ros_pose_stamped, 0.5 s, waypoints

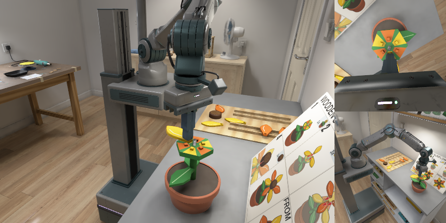R 415 -514 186, 1 0 -100, -49 -87 -1, 0. Base. Camera 553 -963 460, -36 84 -41, 92 40 0
pose: {position: {x: 0.4149, y: -0.5141, z: 0.1864}, orientation: {x: -0.967, y: 0.254, z: -0.006, w: 0.002}}
gripper: {position: 0.0000}
base: {forward: 0.0000, left: 0.0000, turn_left: 0.000}

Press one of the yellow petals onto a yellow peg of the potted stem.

pose: {position: {x: 0.4135, y: -0.4840, z: 0.2055}, orientation: {x: -0.975, y: 0.223, z: -0.003, w: 0.005}}
gripper: {position: 0.0150}
base: {forward: 0.0000, left: 0.0000, turn_left: -0.001}
